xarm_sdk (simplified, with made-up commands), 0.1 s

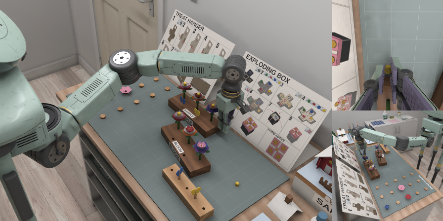R 811 -168 69, 0 0 -100, -100 -2 0, 9. Base. Camera 78 -826 955, 44 62 -65, 82 -57 1
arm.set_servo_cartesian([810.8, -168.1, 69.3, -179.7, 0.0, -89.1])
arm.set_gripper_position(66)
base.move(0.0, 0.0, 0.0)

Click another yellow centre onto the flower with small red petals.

arm.set_servo_cartesian([766.1, -158.7, 107.3, -180.0, 0.0, -89.1])
arm.set_gripper_position(3)
base.move(-0.2, 0.2, 0.0)
